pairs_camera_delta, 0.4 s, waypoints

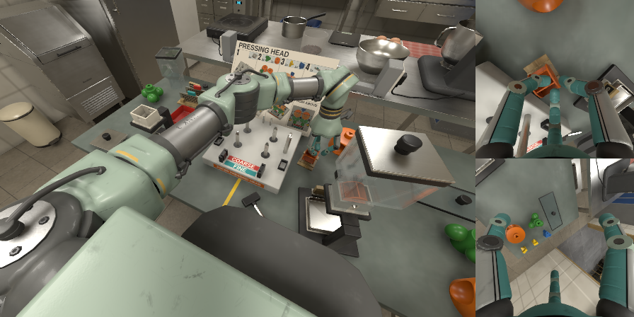R 499 -9 146, 36 17 92, 89 -37 -27, 142, tips 0 -82 147, 71 41 147, -71 41 147. L 289 -28 643, 11 69 71, 81 35 -47, 16, tips 0 16 146, 14 -8 147, -14 -8 147. Base. Head 27 52. Camera 565, 0 -61 -79

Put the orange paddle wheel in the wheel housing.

R: position x=+0 y=+0 z=+0 middle middle_x=+0 middle_y=+0 middle_z=+0 | L: position x=+0 y=+7 z=+10 rotation rx=+0.0 ry=-0.1 rz=+0.0 grip=-1 thumb thumb_x=+0 thumb_y=+0 thumb_z=+0 index index_x=+0 index_y=+0 index_z=-1 middle middle_x=+0 middle_y=+0 middle_z=-1 | base forward=+0 left=+0 turn_left=+0.0 | head pan=-0.1 tilt=+0.0
